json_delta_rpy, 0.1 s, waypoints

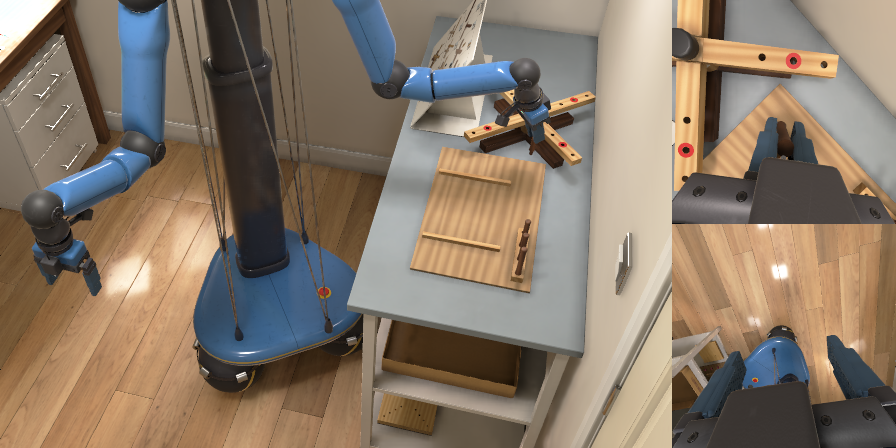R 377 -513 978, 0 0 -100, -62 -79 0, 94. L 291 674 944, 0 34 -94, 100 -1 0, 17. Base. Camera 1509 -334 2229, -64 23 -73, 36 93 -1

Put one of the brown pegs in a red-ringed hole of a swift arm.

{"right": {"position": {"x": 0.5, "y": 0.3, "z": -0.2}, "rotation": {"roll": 0.1, "pitch": -0.3, "yaw": 0.1}}, "left": {"position": {"x": -18.0, "y": 5.9, "z": -0.9}, "rotation": {"roll": 0.0, "pitch": 0.1, "yaw": 5.5}, "grip": 0.00}}
